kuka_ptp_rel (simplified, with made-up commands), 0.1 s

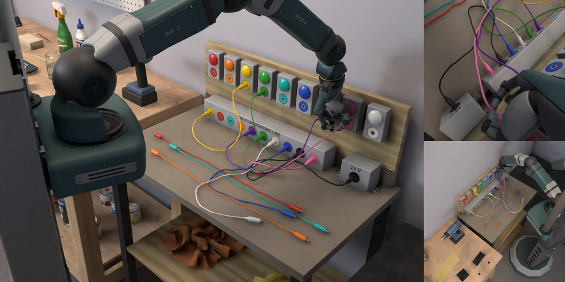R joints -7 62 65 39 -109, 729 50 1016, 44 -52 -74, -21 74 -64, 0, tips 20 38 106, 21 53 109, 7 45 62. Torso joints 824. Base. Camera -62 -852 1656, 35 79 -51, 91 -41 -1

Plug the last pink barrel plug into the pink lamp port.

PTP_REL {A1 0.07, A2 -0.81, A3 1.53, A4 -0.77, A5 -0.06}
GRIP(0.5)
